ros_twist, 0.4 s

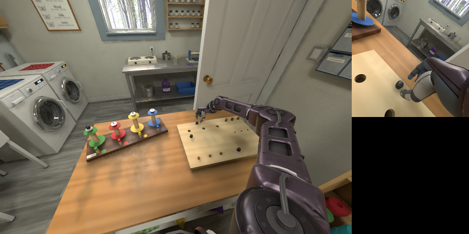R 532 -483 55, 2 18 -98, 100 -7 1, 16, tips 13 19 104, 13 59 105, 5 36 62, -8 34 56, -18 33 50. Base. Head -32 39. Camera 123 -49 549, 65 -41 -64, -53 -85 0

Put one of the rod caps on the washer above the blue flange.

twist: {linear: {x: 0.000, y: 0.002, z: -0.003}, angular: {x: 0.00, y: 0.00, z: 0.00}}
gripper: {position: 0.016}
thumb: {thumb_x: 0.000, thumb_y: 0.000, thumb_z: 0.000}
index: {index_x: 0.000, index_y: 0.000, index_z: 0.000}
middle: {middle_x: 0.000, middle_y: 0.000, middle_z: 0.000}
ring: {ring_x: 0.000, ring_y: 0.000, ring_z: 0.000}
little: {little_x: 0.000, little_y: 0.000, little_z: 0.000}
cmd_vel: {linear: {x: 0.000, y: 0.000}, angular: {z: 0.000}}
head: {pan: 0.00, tilt: 0.00}
